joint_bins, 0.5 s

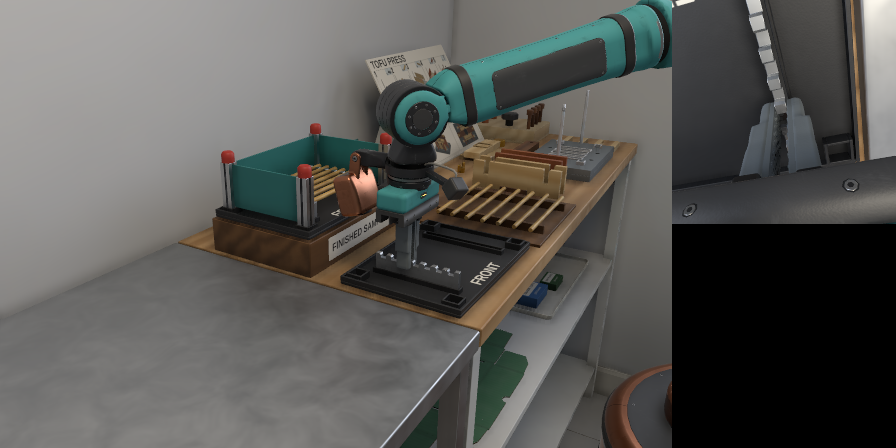R joints -59 12 93 0 75 48, 434 608 42, 0 0 -100, -19 98 0, 8. Base. Camera -117 1295 439, 67 -65 -36, -70 -71 -1

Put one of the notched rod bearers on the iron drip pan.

128 128 128 128 128 128 46 128 128 128
